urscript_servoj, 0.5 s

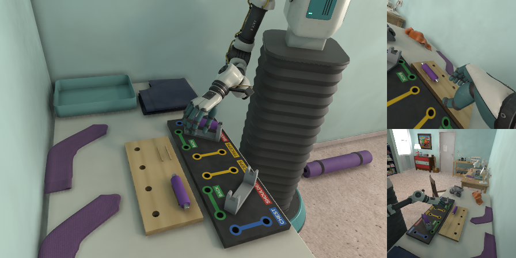R joints -14 13 111 -29 -50 54, 420 -358 151, 36 -16 -92, 76 -52 39, 49, tips 15 15 125, 20 79 126, 4 79 126, -13 79 121, -28 82 109. Torso joints 451. Base. Camera 1179 -298 706, -81 -9 -59, -16 99 7
servoj([-0.2511, 0.2214, 1.9417, -0.5050, -0.8645, 0.9341])
rq_move(125)
set_thumb([0.015, 0.015, 0.125])
set_index([0.020, 0.079, 0.126])
set_middle([0.004, 0.079, 0.126])
set_ring([-0.013, 0.079, 0.121])
set_little([-0.028, 0.082, 0.109])
set_torso([0.451])
set_base([0.000, 0.000, 0.0000])

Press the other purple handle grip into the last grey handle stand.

servoj([0.3119, 0.0468, 1.3034, -0.8207, -1.0655, 1.2160])
set_middle([0.004, 0.079, 0.125])
set_ring([-0.013, 0.078, 0.121])
set_little([-0.028, 0.081, 0.109])
